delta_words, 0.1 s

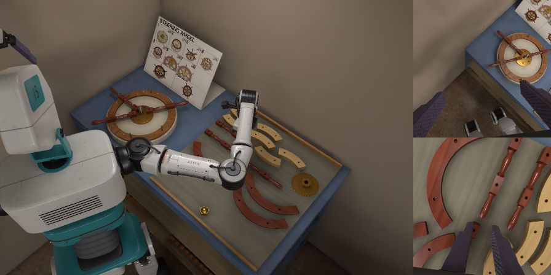R 152 1184 874, -1 100 0, 47 0 88, 30. L -627 781 882, 12 93 34, 97 -19 16, 128. Base. Camera 1311, 0 80 60, 100 0 0

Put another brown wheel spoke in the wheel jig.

R right 44 down 9 near 41 cw 7 L right 0 B500500500
